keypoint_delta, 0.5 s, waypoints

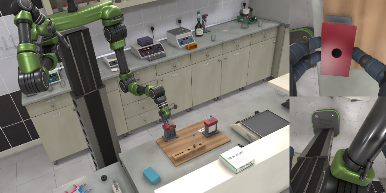R -511 368 1163, 4 100 -5, -79 0 -62, 126, tips 0 -75 146, 12 74 147, -12 74 147. L 28 963 1214, 12 99 7, 34 2 -94, 37, tips 0 26 144, 12 -28 146, -12 -28 146. Base. Camera 1995, -7 51 86, 99 13 0

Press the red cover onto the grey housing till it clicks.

R500500500501499501501499501 L500508500495500514505500486t500474490i500524492m500525492 B500500500
